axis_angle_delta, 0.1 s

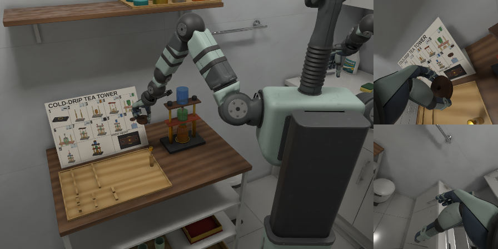R 418 -237 428, 0 0 -100, 100 0 0, 81, tips 13 -10 103, 18 89 104, 3 90 105, -11 90 102. L 362 564 222, 1 1 -100, -55 -84 -1, 51, tips 13 -7 105, 20 -70 105, 5 -70 105, -8 -35 47. Base. Camera -768 360 879, 85 1 -52, 1 -100 0

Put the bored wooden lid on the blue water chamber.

right position: 0.0 0.0 0.0; rotation: 0.84 -0.53 0.08 0.1
left position: 3.1 -3.6 4.3; rotation: 0.00 0.01 -1.00 5.5; gripper: 3.6; thumb: 0.1 -1.9 -0.2; index: -0.1 1.0 -0.1; middle: 0.0 0.8 -0.2; ring: 0.0 -0.1 -0.1
base: 0.0 0.0 0.0
